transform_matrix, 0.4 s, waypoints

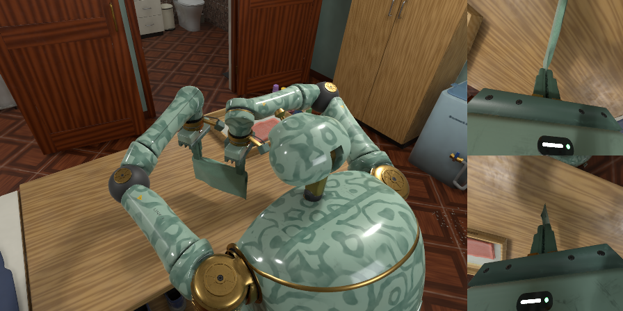R 442 -21 172, 2 -4 -100, -50 87 -5, 2. L 578 58 173, 2 -5 -100, -50 86 -5, 2. Base. Camera -111 364 795, 64 -42 -64, -54 -84 0
right matrix: -0.868 -0.497 0.017 0.442 -0.497 0.867 -0.042 -0.021 0.006 -0.045 -0.999 0.172; gripper: 0.002
left matrix: -0.866 -0.500 0.020 0.578 -0.501 0.864 -0.047 0.058 0.007 -0.051 -0.999 0.173; gripper: 0.002
base: 0.000 0.000 0.000

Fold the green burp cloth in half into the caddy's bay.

right matrix: -0.757 -0.652 0.044 0.463 -0.654 0.755 -0.057 -0.041 0.004 -0.072 -0.997 0.176; gripper: 0.000
left matrix: -0.753 -0.656 0.055 0.581 -0.658 0.751 -0.059 0.064 -0.003 -0.081 -0.997 0.176; gripper: 0.000
